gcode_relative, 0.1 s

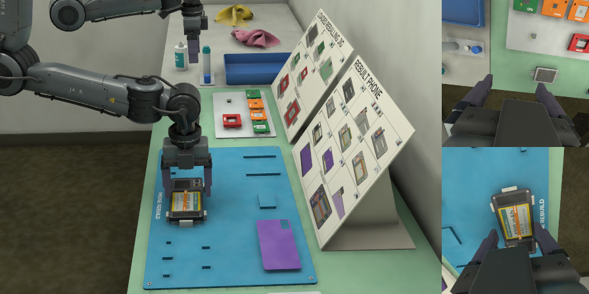R 316 -288 41, 1 0 -100, -100 -1 -1, 78. L 329 335 146, 2 -2 -100, -4 -100 2, 94. Base. Camera 358 -1350 706, 3 88 -47, 100 -3 -1

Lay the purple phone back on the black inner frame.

T1 G91 G1 X14.9 Y-13.3 Z2.3
